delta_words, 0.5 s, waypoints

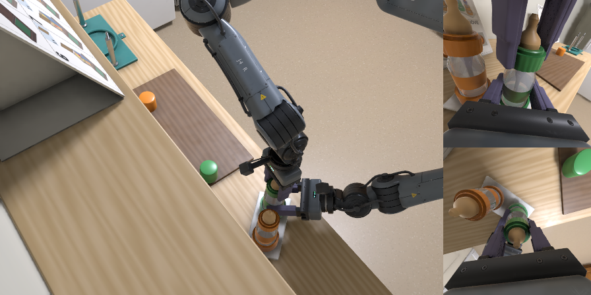R 146 1060 574, 0 100 0, -48 0 88, 49. L 143 1128 575, -96 24 14, 14 0 99, 53. Base. Camera 1197, 1 84 54, 100 -1 0

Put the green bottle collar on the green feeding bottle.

R down 1 cw 63 close 10 L right 0 tipaway 0 close 10 B500500500
